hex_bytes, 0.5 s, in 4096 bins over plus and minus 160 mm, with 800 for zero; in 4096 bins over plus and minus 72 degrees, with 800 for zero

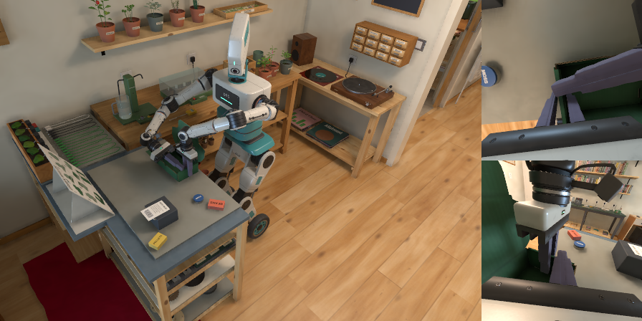R -264 1214 1403, 81 34 -48, -51 -1 -86, 0. L -233 1264 1424, 1 100 -2, -69 2 73, 22. Base. Camera 1307, 3 63 77, 100 -5 0

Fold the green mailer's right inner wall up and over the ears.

8DB8196C9800800800FF1800800800800800800D34800800800
